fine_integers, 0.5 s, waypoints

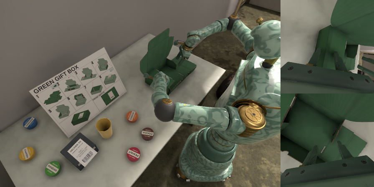R 486 -230 1007, 26 13 -96, 54 -84 4, 60. L 549 7 987, 38 -56 -74, -18 -83 53, 42. Base. Camera 244 724 1835, 32 -53 -79, -86 -50 -1
48583,-22968,100730,-29370,-8636,-4529,6019,54852,664,98745,24802,-834,5727,4158,0,0,0

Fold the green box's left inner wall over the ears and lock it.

41433,-17444,101376,-24567,-17383,-2846,6019,54936,704,97987,25021,-820,5654,4096,-1,-27,1
